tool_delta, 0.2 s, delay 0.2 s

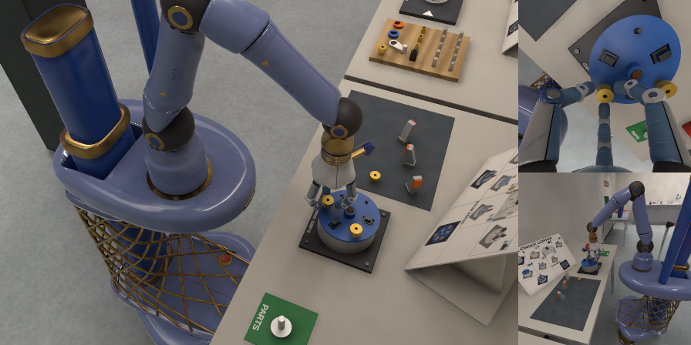R 138 869 610, 0 100 0, 4 0 -100, 32, tips 0 -24 147, 21 11 147, -21 12 147. Base. Camera 1817, -1 78 62, 100 2 0

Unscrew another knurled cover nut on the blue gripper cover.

R500500500501500610501t500500500i499500500m500500500 B500500500
